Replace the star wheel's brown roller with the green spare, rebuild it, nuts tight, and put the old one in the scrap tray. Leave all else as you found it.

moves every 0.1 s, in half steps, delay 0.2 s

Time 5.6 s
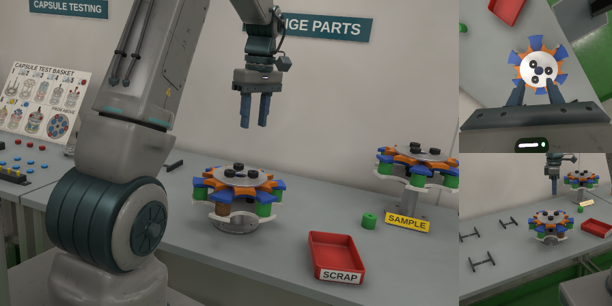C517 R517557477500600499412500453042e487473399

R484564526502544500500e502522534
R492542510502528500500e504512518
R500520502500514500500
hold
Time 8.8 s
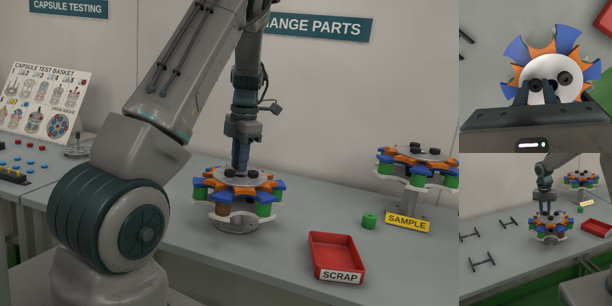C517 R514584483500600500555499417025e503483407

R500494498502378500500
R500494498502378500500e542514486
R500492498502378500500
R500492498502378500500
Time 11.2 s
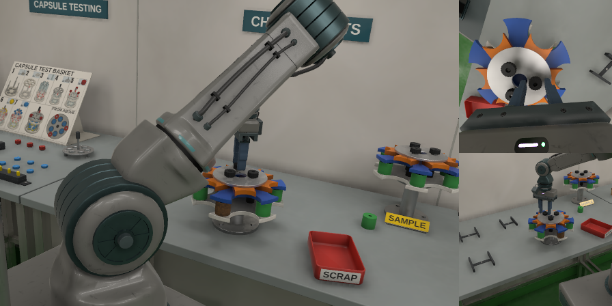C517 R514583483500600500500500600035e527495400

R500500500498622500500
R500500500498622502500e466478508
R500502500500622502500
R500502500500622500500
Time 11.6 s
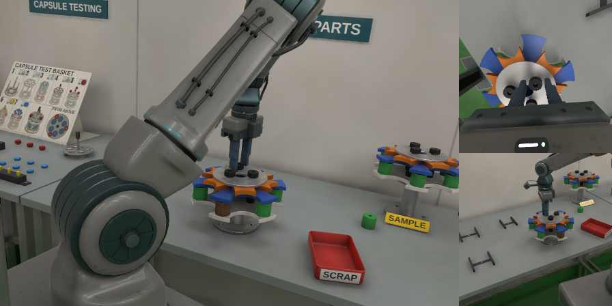C517 R514583483500600500578500562035e519489402

R498500500498622500500
R500500500498622502500e468486510
R502500500498622502500
R502500498498622500500
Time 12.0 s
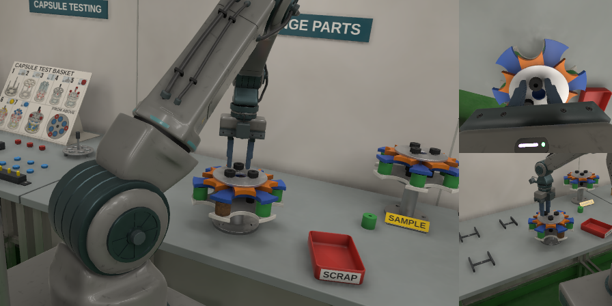C517 R514583483500600500598500478035e510485404

R498500500500622500500
R498500500500622500500e470492508
R500502498498622500500
R502502498498622500500
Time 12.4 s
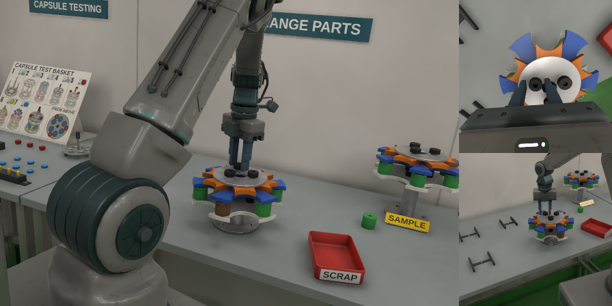C517 R514583483500600500544500410035e503483406

R500500500500622500500
R500500500500622500500
R500500500500622500500
R500500500500622500500e474496508
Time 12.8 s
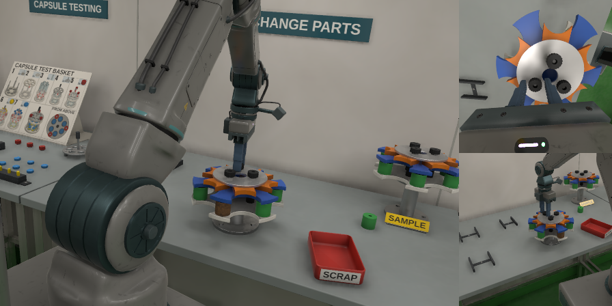C517 R514583483500600500457500410035e496482409

R500500498500622500500
R502500498500614500500
R500500500500574500500
hold
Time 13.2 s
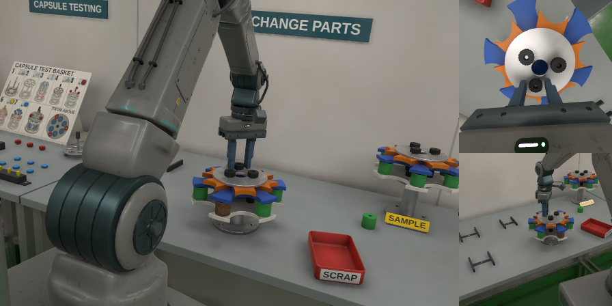C517 R514583483500600500403500475035e490481411

hold
R500500500
R498500500500500500464
hold
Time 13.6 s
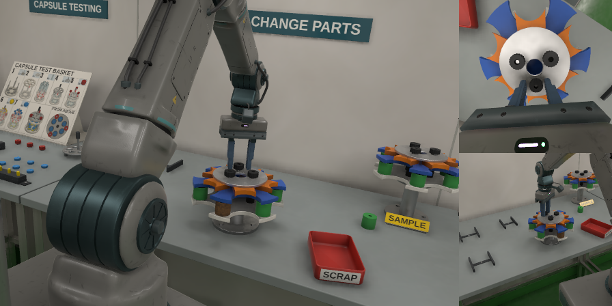C517 R514583483500600500401500487035e489481411

hold
hold
R502500500500492500500
R500500500500450500500
R500500500500404500500
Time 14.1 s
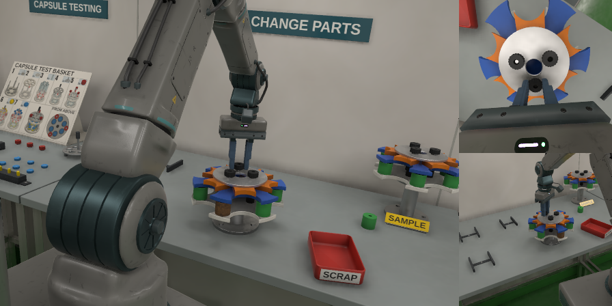C517 R514583483500600500401500487025e489481411

R500498500500382500500
R500498500500378500500e536504488
R500498500502378500500
R500498500502378500500
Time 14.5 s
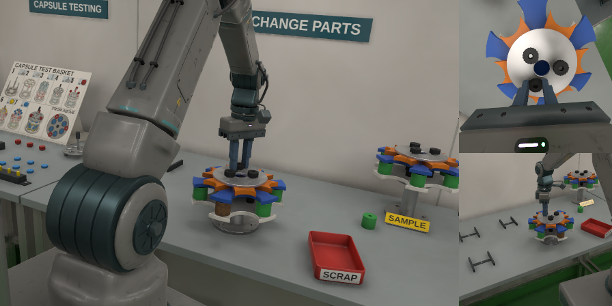C517 R514583483500600500431500428025e495482409

R498498500502378500500
R498496500502376500500
R498496498502376500500e538508486
R498496498502378500500
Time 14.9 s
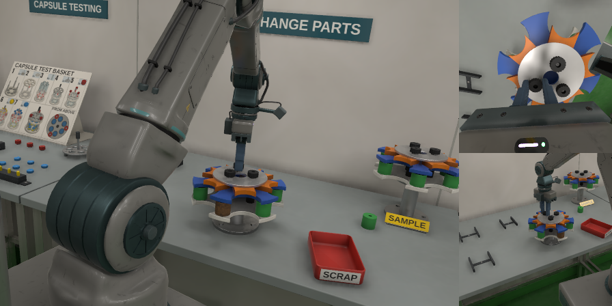C517 R514584483500600499513499401025e501483407

R498496498502378500500
R500496498502378500500
R500494498502378500500
R500494498502378500500
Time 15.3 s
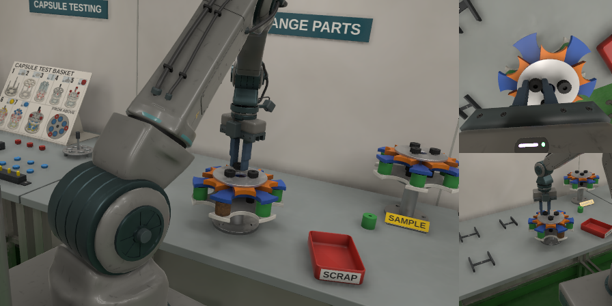C517 R514584483501600500586499449025e509485405

R500494498502378500500e542518486
R500494498502378500500
R502492498502378500500
R502492498502378498500
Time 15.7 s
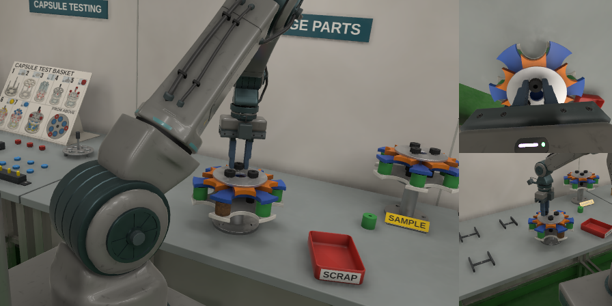C517 R514584483500600500594500535025e517489403

R502492498502378498500e540524490
R502492498502378498500e542526490
R504492498502378498500e540526490
R504490500504378498500e536528490
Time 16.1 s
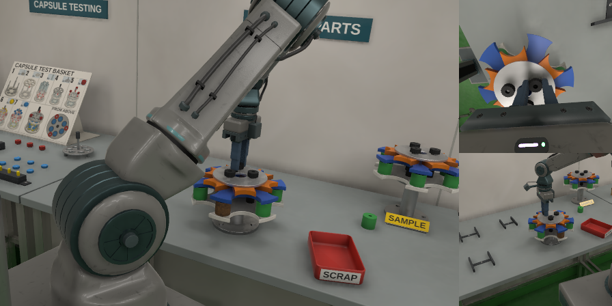C517 R513584483500600499531501595025e525494401

R504490500504378498500e534530490
R504490500504386498500
R504490500504428500500
R504490502502472500511
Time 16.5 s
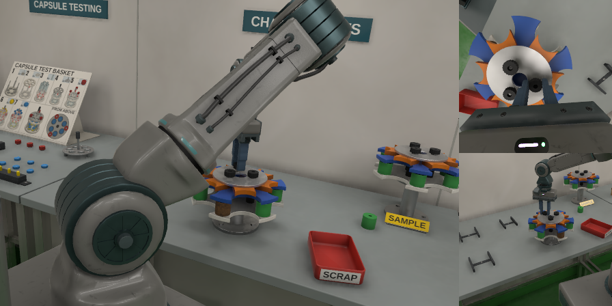C517 R513584483500600499446501584025e533501400

hold
hold
hold
R498502500500510500500
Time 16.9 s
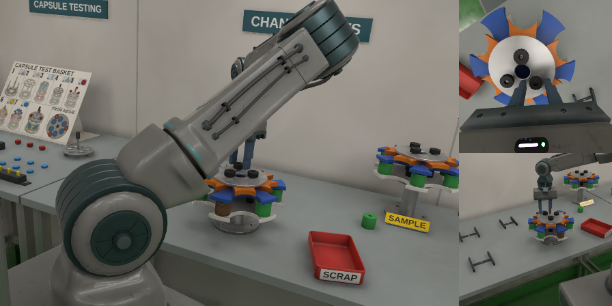C517 R514583483500600500429500570036e534502400

R498502498500550500500
R496500500500594502500
R496500500500616502500e468468504
R500500500498622502500
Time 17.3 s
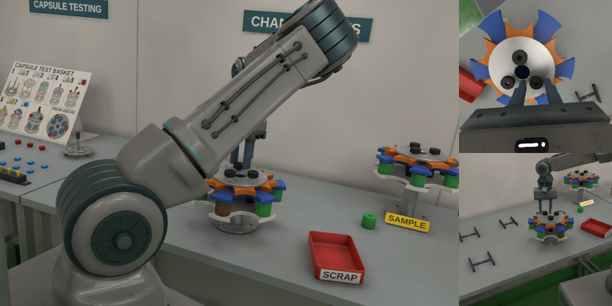C517 R514583483500600500448500585036e530498400

R500502498498622502500
R502500500498622500500e464472506
R500500500498622500500
R500500500498622502500
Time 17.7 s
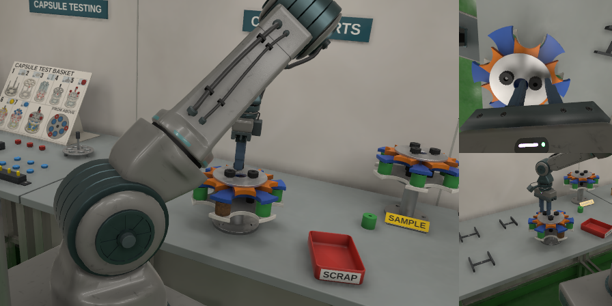C517 R514583483500600500533500594036e523492401

R500500500500622502500
R500500498498622500500e464482508
R500502498498622502500
R500502500498622502500
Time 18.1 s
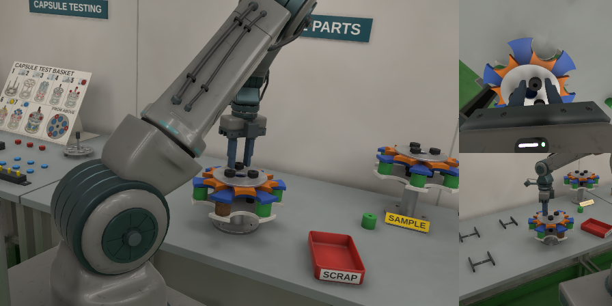C517 R514583483500600500594500533036e515487403

R500500500500622500500
R500500500498622500500
R500500498498622500500e470490510
R500500500500622500500
